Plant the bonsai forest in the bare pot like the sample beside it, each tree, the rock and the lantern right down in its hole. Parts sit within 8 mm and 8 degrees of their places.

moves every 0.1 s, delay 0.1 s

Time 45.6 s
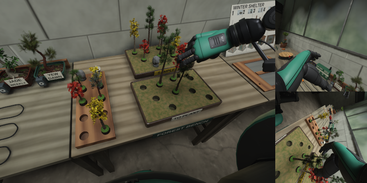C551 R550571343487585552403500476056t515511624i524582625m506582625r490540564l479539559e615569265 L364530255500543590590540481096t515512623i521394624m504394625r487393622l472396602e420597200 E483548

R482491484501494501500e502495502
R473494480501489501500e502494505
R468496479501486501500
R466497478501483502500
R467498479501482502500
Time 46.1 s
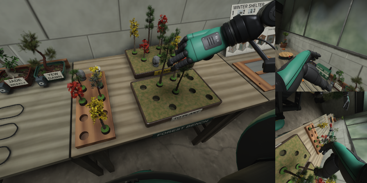C551 R537567333477584550409499460056t515511624i524582625m506582625r490540566l479539559e616567267 L364529255500543590590540481096t515512623i521394624m504394625r487393622l472396602e420597200 E483548

R468498480501482502500
R469499481501482502500
R469499481502482503500
R470499481502482503500
R470499481501482502500
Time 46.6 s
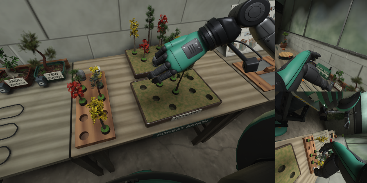C551 R519566322459581542427498431056t515511624i524582625m506582625r490540566l479539559e615562275 L364529255500543590590540481096t515512623i521394624m504394625r487393622l472396602e420597200 E483548

R470499482501482502500
R470500482501481503500
R471500482501481503500
R470500481501482502500
R469500481502483502500
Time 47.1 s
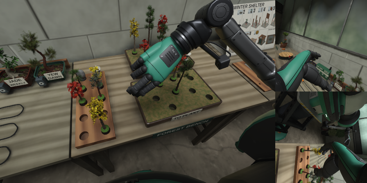C551 R503566311444579527455498411056t515511624i524582625m506582625r490540566l479539559e605566288 L364529255500543590590540481096t515512623i521394624m504394625r487393622l472396602e420597200 E483548

R469500481502483502500
R470502482501484502500
R471503482501486502500
R476505487501490501500
R482505492500495500500
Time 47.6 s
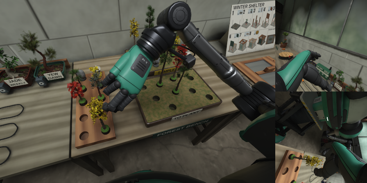C551 R486567300437576511483500401056t515511624i524582625m506582625r490540566l479539559e587572299 L364529255500543590590540481096t515512623i521394624m504394625r487393622l472396602e420597200 E483548

R490504496
hold
hold
hold
hold
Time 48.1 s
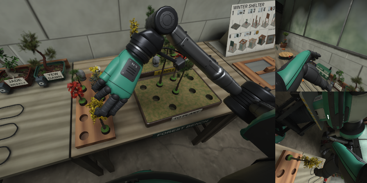C551 R482569298436577509485500401056t515511624i524582625m506582625r490540566l479539559e581574301 L364529255500543590590540481096t515512623i521394624m504394625r487393622l472396602e420597200 E483548

R494506501500500501500
R488512502
R485517502
R485519503t500502500i500498500m500498500
R487516502t500505500
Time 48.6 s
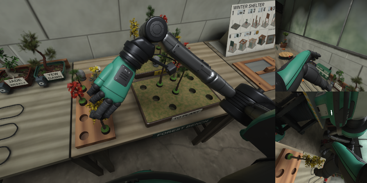C551 R477575299436576509486500401056t515511624i524582625m506582625r490540566l479539559e579576300 L364529255500543590590540481096t515512623i521394624m504394625r487393622l472396602e420597200 E483548

R490512501t500502500
R494506501
hold
hold
Rt500502500i500497500m500497500
Rt500505500i500495500m500495500
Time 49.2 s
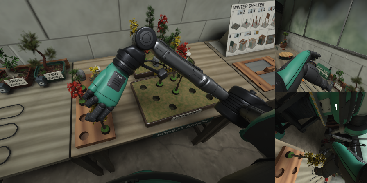C551 R473579300436576509486500401052t515513624i524580625m506580625r490540566l479539559e576578300 L364529255500543590590540481096t515512623i521394624m504394625r487393622l472396602e420597200 E483548

Ri500495500m500495500
Rt500504500i500495500m500495500
Rt500504500i500495500m500495500
Rt500499500i500495500m500495500
Rt500503500i500499500m500499500
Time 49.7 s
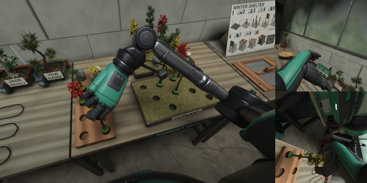C551 R473579300436576509485500401041t515517625i524573626m506573626r490540566l479539559e576578300 L364529255500543590590540481096t515512623i521394624m504394625r487393622l472396602e420597200 E483548

Rt501508499i499498499m500498499r500500498l500500499
Rt501514498i499497499m500497498r500500497l501500497
Ri499495499m500496498
Rt500512498i500493499m500494498r500500497l501501497
Rr500500497
Rl500500498
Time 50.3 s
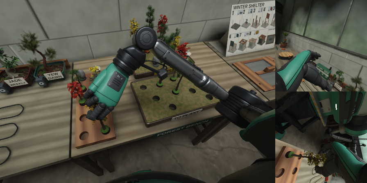C551 R474579300436576509485500401039t515519624i524573625m506573625r490540563l479540556e576578300 L364529255500543590590540481096t515512623i521394624m504394625r487393622l472396602e420597200 E483548

Rt501512498r500500497l500500498
hold
R500499500r500501497l500501498
R500492500
R501484500
R501481500r499501499l500501498
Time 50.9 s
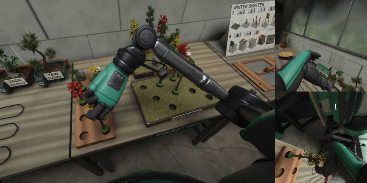C551 R473577300436576509485500401039t515519624i524573625m506573625r491541558l479541553e576577300 L364529255500543590590540481096t515512623i521394624m504394625r487393622l472396602e420597200 E483548

R501480501
R505483508500502501500
R511488516500505500500r500501499
R516492521500510500500
R518494524500514500500
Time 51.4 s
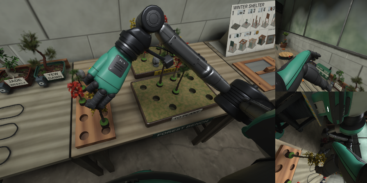C551 R476569303436576512482500402039t515519624i524573625m506573625r490542557l478542551e576574303 L364530255500543590590540481096t515512623i521394624m504394625r487393622l472396602e420597200 E483548

R518496525500516500500
R517497524500518500500
R516498523500518500500
R516498523500518500500
R516498523500518499500
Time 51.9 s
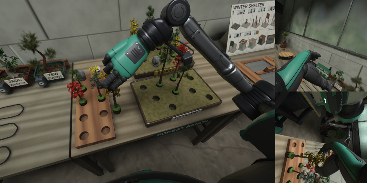C551 R485566317442576530453500411039t515519624i524573625m506573625r490542556l478542551e587571299 L364529255500543590590540481096t515512623i521394624m504394625r487393622l472396602e420597200 E483548

R516498522500518499500
R515498522500518500500
R515498522500518500500
R515498522500518500500
R515499522500518500500
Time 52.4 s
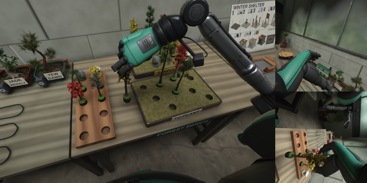C551 R494565330456576547426499432039t515519624i524573625m506573625r490542556l478542551e597568295 L364529255500543590590540481096t515512623i521394624m504394625r487393622l472396602e420597200 E483548

R515499522500518500500
R515499523501518500500
R515500523501518499500
R515500523500518499500
R514500523500516500500
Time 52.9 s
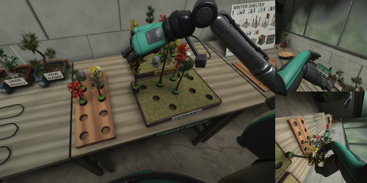C551 R503565343474576559408499461039t515519624i524573625m506573625r490542556l478542551e602565292 L364529255500543590590540481096t515512623i521394624m504394625r487393622l472396602e420597200 E483548

R513502521500514500500
R511506516501509500500
R508508511501505500500
R504505506
R501501502
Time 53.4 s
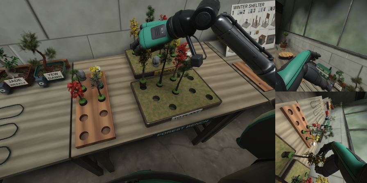C551 R510568354487576563402499481039t515519624i524573625m506573625r490542556l478542551e604564290 L364529255500543590590540481096t515512623i521394624m504394625r487393622l472396602e420597200 E483548

hold
hold
hold
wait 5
R501500498
R502502497
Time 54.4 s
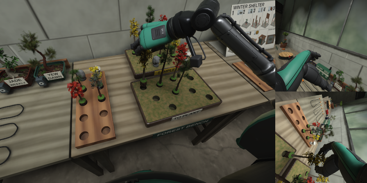C551 R510568354488576564402499482039t515519624i524573625m506573625r490542556l478542551e604564290 L364529255500543590590540481096t515512623i521394624m504394625r487393622l472396602e420597200 E483548

R501506498
R500510499t502512498i499493499m500494499
R500513500
R500515500
R500515500
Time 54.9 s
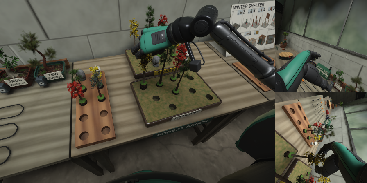C551 R510572353488576564402499482039t516519624i524573625m507573625r490542556l478542551e605565288 L364529255500543590590540481096t515512623i521394624m504394625r487393622l472396602e420597200 E483548

R500512500
R501508500
R500505500
hold
hold
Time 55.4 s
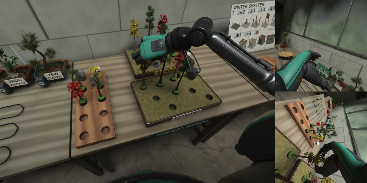C551 R510578354487576564402499482039t516519624i524573625m507573625r490542556l478542551e606566286 L364529255500543590590540481096t515512623i521394624m504394625r487393622l472396602e420597200 E483548

hold
R501501500t500506499i499497499m500497499
R501500499t501500500i500499500m500499500
Rt500499500i500501500m500501500
R500500500t500499500i500502500m500502500
Rt500499500i500503500m500503500
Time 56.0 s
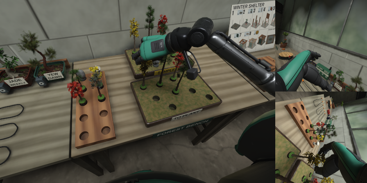C551 R511578353488576564402499482042t515517624i524574625m507573625r490542556l478542551e606566286 L364529255500543590590540481096t515512623i521394624m504394625r487393622l472396602e420597200 E483548

Rt500498500i500503500m500503500
Rt500493500i500507500m500508500r500500503l500499503
Rt500495500r500499504
Rr500497504l501498506
Rr500499505l500499503
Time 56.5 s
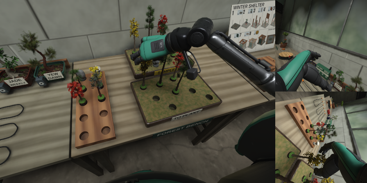C551 R511578353488576563402499482055t515511624i524581625m507582626r490542559l478541553e606566286 L364529255500543590590540481096t515512623i521394624m504394625r487393622l472396602e420597200 E483548

R500497498r500499505l500500503
R501491493r500500504l500500502
R502486488
R503482485r500500502l500500501
R501482485r500500501l500500501
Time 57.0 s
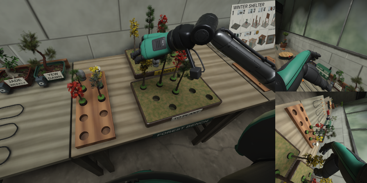C551 R511574349488576564402499482057t515511624i524582625m507583625r490540565l478540558e608564286 L364529255500543590590540481096t515512623i521394624m504394625r487393622l472396602e420597200 E483548

R497487487
R490492490
R480498490499500500500l501499501
R470502489
R460505488499500499500
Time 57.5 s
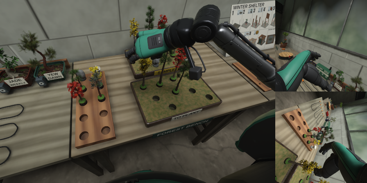C551 R505569343488577563402499482057t515511624i524582625m507583625r490540566l479539559e606564288 L364529255500543590590540481096t515512623i521394624m504394625r487393622l472396602e420597200 E483548

R454507487
R452509486498500500500
R452510485
R452509484499500500500
R453509484498500500500
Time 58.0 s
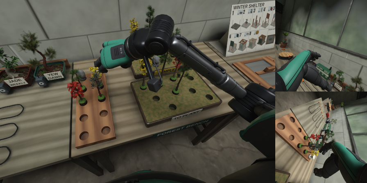C551 R481574335489578561402500482057t515511624i524582625m507583625r490540566l479539560e584573299 L364529255500543590590540481096t515512623i521394624m504394625r487393622l472396602e420597200 E483548

R453510484
R453511484499500501500
R453511484499500500500
R455512486498499500500
R460513488
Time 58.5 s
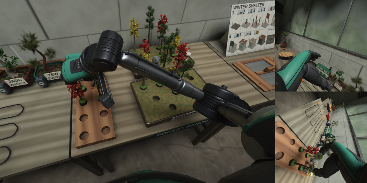C551 R455579326490580559402500482057t515511624i524582625m507583625r490540566l479539560e560578303 L364529255500543590590540481096t515512623i521394624m504394625r487393622l472396602e420597200 E483548

R468513492499500501500
R479513497
R489511501
R496506501
hold
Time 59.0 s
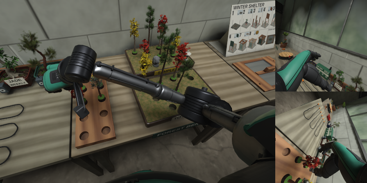C551 R442586324489581558402500482057t515511624i524582625m507583625r490540566l479539560e548579302 L364529255500543590590540481096t515512623i521394624m504394625r487393622l472396602e420597200 E483548

hold
hold
hold
R499505506
R498512512
R497518515
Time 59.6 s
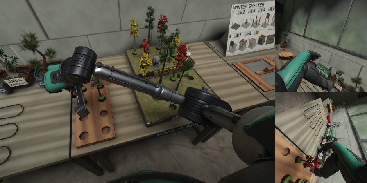C551 R441587326489581558402499482057t515511624i524582625m507583625r490540566l479539560e548580302 L364529255500543590590540481096t515512623i521394624m504394625r487393622l472396602e420597200 E483548

R497520515t500503500i500498500m500498500
R498517513500499500500t500505500
R499513509t500502500
R500507505
hold
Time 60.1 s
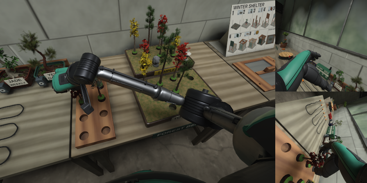C551 R440596332489581558402500481052t515514624i524580625m507581626r490540566l479539560e549581301 L364529255500543590590540481096t515512623i521394624m504394625r487393622l472396602e420597200 E483548

hold
Rt500502500i500497500m500497500
Rt500504500i500495500m500495500
R500500500t500504500i500495500m500495500
Rt500504500i500495500m500495500
Rt500499500i500501500m500494500
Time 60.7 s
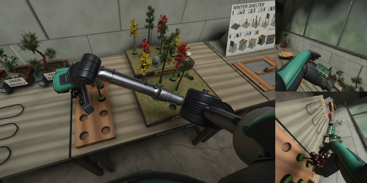C551 R440596332488581558402500481046t515515625i524576625m507577626r490540566l479539560e549581301 L364529255500543590590540481096t515512623i521394624m504394625r487393622l472396602e420597200 E483548

Rt500504499i500498499m500498499
Rt500509499i499497500m500498499r500501498l500500498
Rt501514498i499494499m500497498r500500497
Rm500495499l501500497
Ri500493499m500493498r500500497
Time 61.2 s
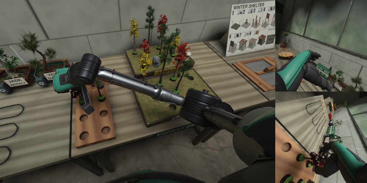C551 R440596332488581558402500481044t515517624i524576625m507576625r490540564l479539558e549581301 L364529255500543590590540481096t515512623i521394624m504394625r487393622l472396602e420597200 E483548

Rr500500497l501501497
Rr500500497
Rm499494499r500500497l500500498
R500498500r500500497l500500498
R500492500
R500485500
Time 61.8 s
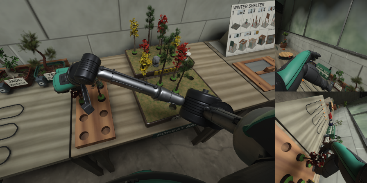C551 R440596332489581558402500481044t515517624i524575625m506575625r491540559l479540553e549581301 L364529255500543590590540481096t515512623i521394624m504394625r487393622l472396602e420597200 E483548

R500481499r499501498l500501499
R500479498
R504481491
R510485484500499500500r500501499l500501499
R522489478500497500500
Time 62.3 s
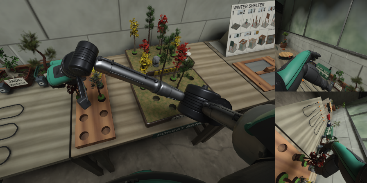C551 R441587331488581558402500481044t515517624i524575625m506575625r490541557l479541552e548578303 L364529255500543590590540481096t515512623i521394624m504394625r487393622l472396602e420597200 E483548

R533493477500496500500
R543496482500495500500r500502499
R549497489500494500500
R551498495500494500500e553498490
R552499500500494499500e555493487
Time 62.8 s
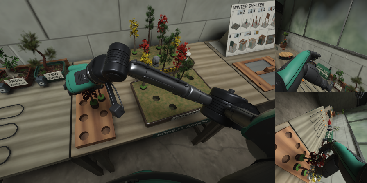C551 R462583321482580557404499472044t516517624i524575625m506575625r490543556l478542551e566580301 L364529255500543590590540481096t515512623i521394624m504394625r487393622l472396602e420597200 E483548

R552499504500494499500e557486486
R552499508500494499500e557480483
R551499511500494499500
R551499513500495500500
R551500514499495500500
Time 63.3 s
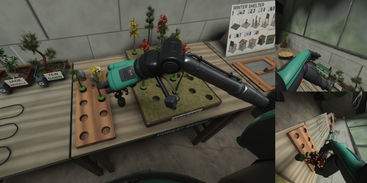C551 R489583324477580555408500461044t516517624i524575625m506575625r490543556l478542551e596572292 L364530255500543590590540481096t515512623i521394624m504394625r487393622l472396602e420597200 E483548

R550500516499495499500
R548500518500495499500
R546501519500496500500
R542502518500496500500
R535503516500497500500
